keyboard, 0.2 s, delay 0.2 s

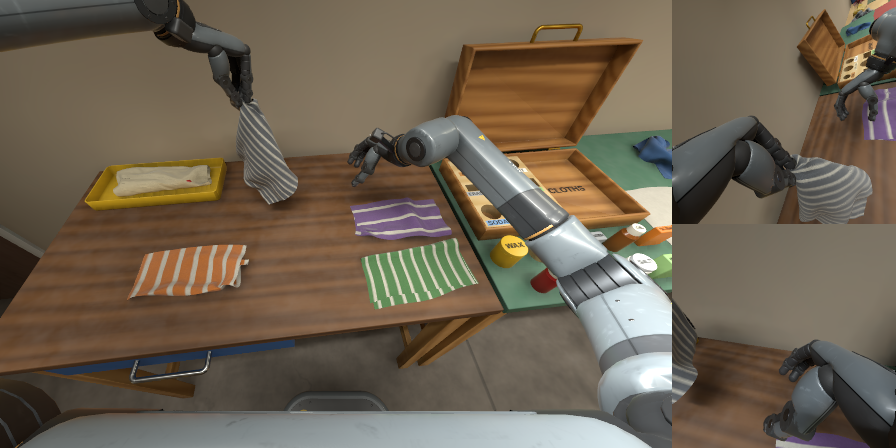R 49 430 507, -55 84 0, 0 0 100, 59, tips 17 9 123, 27 84 124, 6 85 124, -16 85 121. L -186 247 514, 3 100 6, -59 6 -81, 0, tips 16 -34 124, 24 -50 125, 6 -50 126, -13 -48 121. Base. Head 0 52. Camera 1416, 0 79 62, 100 0 0

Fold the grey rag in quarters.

R> a13 r3 s5 q1 j6 L> a4 r10 s11 e7
